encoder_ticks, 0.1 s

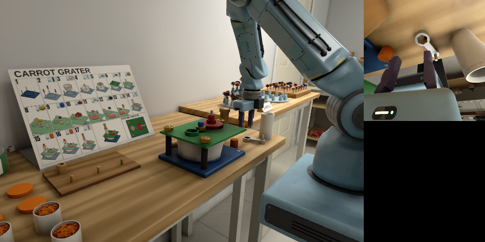R joints -27 41 -63 134 46 49 95, 389 -130 74, -2 0 -100, -14 -99 1, 44. Torso joints 507. Camera -3 691 328, 64 -72 -28, -75 -67 2
1743,2515,1332,3574,2573,2608,3128,44,507

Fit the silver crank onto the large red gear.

1786,2538,1351,3580,2632,2594,3115,44,507
